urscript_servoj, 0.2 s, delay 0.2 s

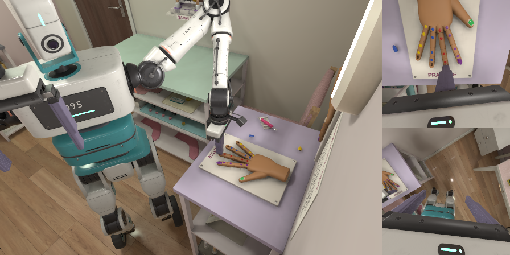R joints 151 9 -114 75 -30 98 -122, 372 -26 421, 0 0 -100, 0 -100 0, 128. L joints 24 123 -59 139 88 -48 71, 208 428 38, 1 0 -100, 70 -72 0, 0. Torso joints 378. Base. Camera 751 184 739, -70 18 -69, 32 94 -9
servoj([2.6342, 0.1516, -1.9835, 1.3159, -0.5268, 1.7172, -2.1302]) # right
rq_move(0) # right
servoj([0.4158, 2.1429, -1.0228, 2.4339, 1.5380, -0.8363, 1.2468]) # left
rq_move(255) # left
set_torso([0.378])
set_base([0.000, 0.000, 0.0000])

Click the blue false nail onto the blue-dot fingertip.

servoj([2.6348, 0.1482, -1.9828, 1.3114, -0.5260, 1.7198, -2.1305]) # right
servoj([0.4640, 2.2215, -1.0605, 2.3883, 1.6737, -0.8336, 1.0893]) # left
rq_move(209) # left
set_base([0.000, 0.000, -0.0002])
